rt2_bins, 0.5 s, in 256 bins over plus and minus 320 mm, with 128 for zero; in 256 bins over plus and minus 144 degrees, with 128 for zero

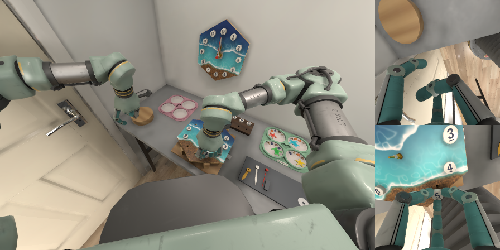R 336 -125 92, 0 0 -100, -100 1 0, 17, tips 0 -16 146, 14 8 146, -15 8 146. L 520 177 151, 10 17 -98, -49 -85 -19, 46, tips 0 -29 102, 28 -16 147, -28 -16 147. Base. Camera 104 -11 559, 64 -10 -76, -15 -99 0

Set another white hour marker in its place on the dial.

0 128 128 128 128 128 128 251 128 128 128 128 128 128 128 128 128 128 128 128 128 128 128 173 128 128 128 128 128 128 128 128 128 128 128 128
